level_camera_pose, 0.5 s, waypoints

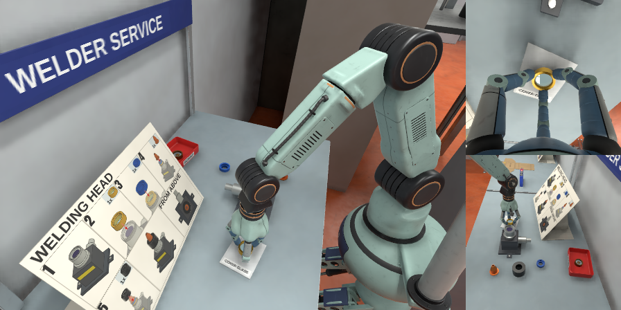R 72 642 393, 0 100 0, 82 0 -57, 35, tips 0 -25 146, 22 13 147, -23 13 146. Base. Camera 667, 4 64 77, 100 -6 0
R518660348500600500582500443035t500500500i500500500m500500500 B500500500

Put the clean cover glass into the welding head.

R520637355499600500582501443020t500507497i490494496m509494496
